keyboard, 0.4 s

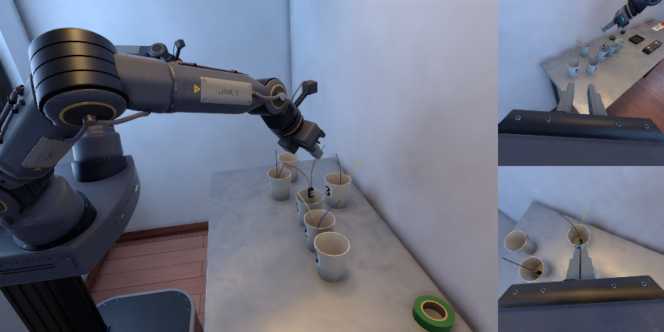R 134 314 645, 53 75 38, 58 0 -81, 0. L -177 215 1018, 71 47 -52, -59 -1 -81, 22. Camera 511, -4 46 89, 100 9 0

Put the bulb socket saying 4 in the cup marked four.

R> f52
